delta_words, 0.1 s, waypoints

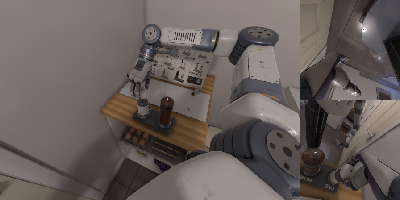R -35 371 397, 0 100 0, -57 0 -82, 48, tips 15 15 124, 24 78 125, 6 77 125, -10 42 56, -22 42 52. L -213 829 -156, 57 21 -80, 48 -87 12, 96, tips 15 12 123, 21 -106 124, 4 -106 125, -13 -107 122, -28 -104 102. Base. Head -37 47. Camera 1412, 0 73 68, 100 0 0

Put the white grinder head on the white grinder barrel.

R down 7 tipaway 0 close 14t501518497i499490499m500491498r500500500l501499501 L right 0 B500500500 E498501
